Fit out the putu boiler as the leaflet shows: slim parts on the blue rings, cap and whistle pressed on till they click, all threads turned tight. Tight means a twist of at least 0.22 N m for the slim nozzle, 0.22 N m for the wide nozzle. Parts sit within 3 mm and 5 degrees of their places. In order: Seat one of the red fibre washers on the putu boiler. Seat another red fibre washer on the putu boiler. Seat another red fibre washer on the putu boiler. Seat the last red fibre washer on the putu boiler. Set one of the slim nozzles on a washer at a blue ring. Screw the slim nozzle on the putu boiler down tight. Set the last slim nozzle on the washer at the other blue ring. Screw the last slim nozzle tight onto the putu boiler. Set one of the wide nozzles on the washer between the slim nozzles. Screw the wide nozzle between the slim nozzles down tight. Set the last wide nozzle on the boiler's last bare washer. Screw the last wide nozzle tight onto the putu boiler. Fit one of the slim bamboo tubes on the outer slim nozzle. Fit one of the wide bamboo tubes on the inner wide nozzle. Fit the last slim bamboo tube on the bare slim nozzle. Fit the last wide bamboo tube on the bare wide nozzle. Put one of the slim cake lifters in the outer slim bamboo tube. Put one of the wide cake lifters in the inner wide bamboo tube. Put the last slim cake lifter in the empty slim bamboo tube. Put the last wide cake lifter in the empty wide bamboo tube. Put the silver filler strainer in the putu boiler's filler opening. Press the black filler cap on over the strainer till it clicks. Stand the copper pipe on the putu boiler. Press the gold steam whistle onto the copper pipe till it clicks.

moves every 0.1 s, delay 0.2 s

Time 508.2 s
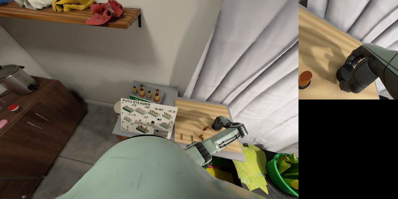C554 R648708337500600500544499590052t520520649i531591650m508592650r487549580e567642272

Rt502530493i499487498m499488497r500500496
R504502502t504540488i499481496m499481494
R503497502i498481496r500500496
R501490503t503539488i498478495m500479494r500500497
R496486506t503538488r500500497
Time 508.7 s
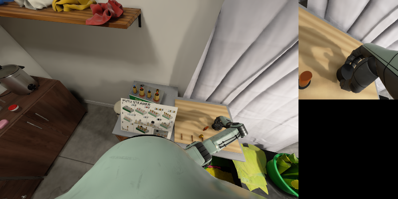C554 R648707337500600500544499590047t520524648i531590650m508591649r487549576e567642272

R489485511r500500497
R479487518i497479495r500501497
R471489524499500501500
R465489528r500501497
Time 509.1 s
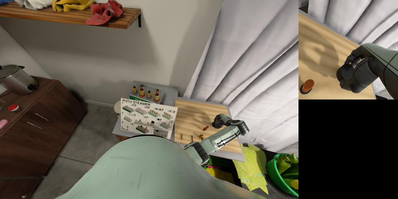C553 R645701339501600501544499590047t519524648i532589650m508591650r487549573e564644272

R462488530
R461488530
R461488530t504539488r500501498
R461487530
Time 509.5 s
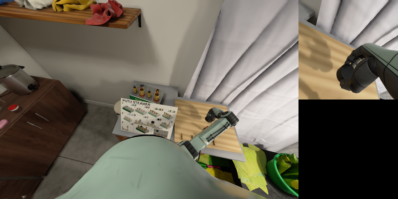C554 R626693352500600500544500590047t519524648i531589650m508591650r487550569e551651276

R461487530
R460488530
R460488529
R460487529
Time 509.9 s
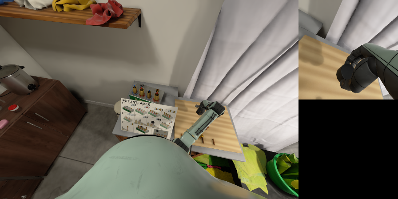C554 R610687363500600500544500590047t520524649i531589650m508591650r487551568e545653279

R460487529
R459487529
R459487529
R459487529
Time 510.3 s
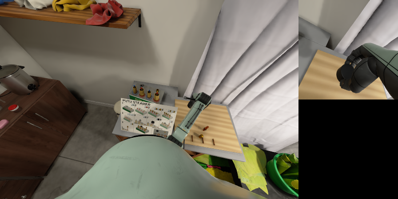C554 R589680377500600500544500590047t520524649i531589650m508591650r487551567e536654285

R459487528
R458488528
R458489528
R458489527
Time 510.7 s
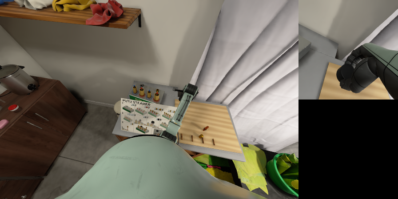C554 R572674388500600500544500590047t520524649i531589650m508591650r487551567e531653290

R457489527
R457490527
R457490528
R457493527
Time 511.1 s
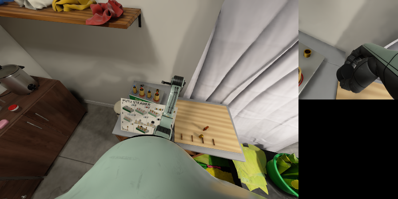C554 R550668401500600500544500590047t520524649i531589650m508591650r487551567e523649300

R456495527
R455497526
R455499526
R455502526
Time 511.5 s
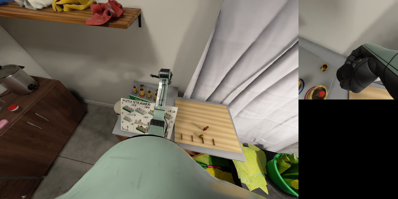C554 R529664413500600499544501590047t520524649i531589650m508591650r487551567e514644309

R455505526
R456510525
R458515524
R459520522
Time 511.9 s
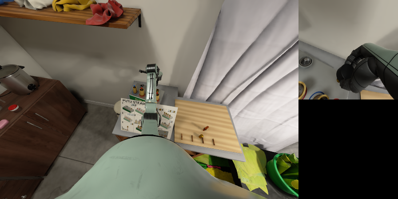C554 R509665425500600499544501590047t520524649i531589650m508591650r487551567e505637316

R461522521
R467520517
R474517514
R483512510
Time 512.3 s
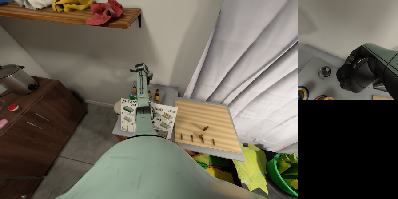C554 R490674434500600499544501590047t520524649i531589650m508591650r487551567e496630322

R489508506
R496505502
hold
hold
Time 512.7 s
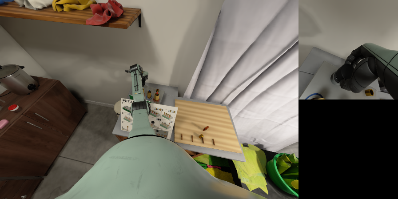C554 R483678438500600499544501590047t520524649i531589650m508591650r487551567e493626325

hold
hold
R501500500
hold
hold
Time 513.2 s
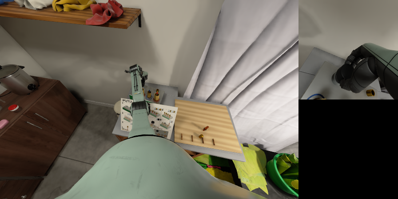C554 R483678438500600500544500590047t520524649i531589650m508591650r487551567e493626324

hold
R501506500
R501512500
R501514499t505539488r500501500
